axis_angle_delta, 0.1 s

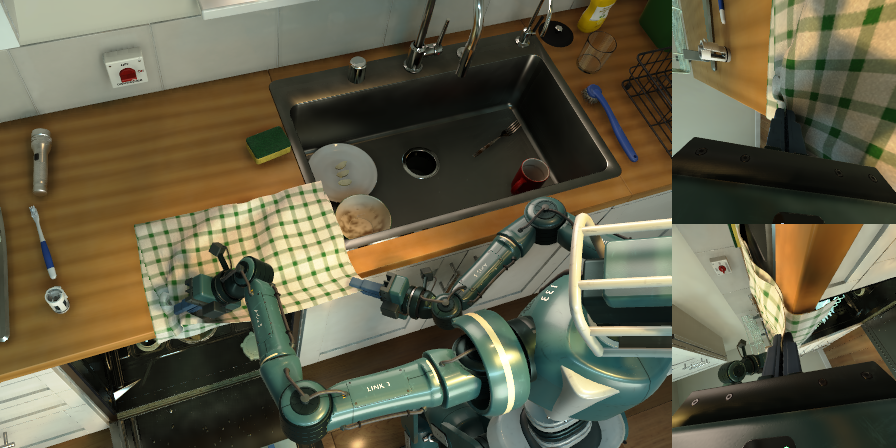R 337 323 933, 66 69 -31, -21 -23 -95, 2. L 392 695 932, 14 72 -68, -15 -66 -73, 2. Camera -150 671 2241, 43 -24 -87, -33 -94 9

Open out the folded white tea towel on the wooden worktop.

right position: 0.0 0.3 0.0; rotation: -0.58 -0.75 -0.32 0.1; gripper: 0.0
left position: -0.5 0.8 0.1; rotation: -0.31 -0.95 0.00 0.5; gripper: 0.0
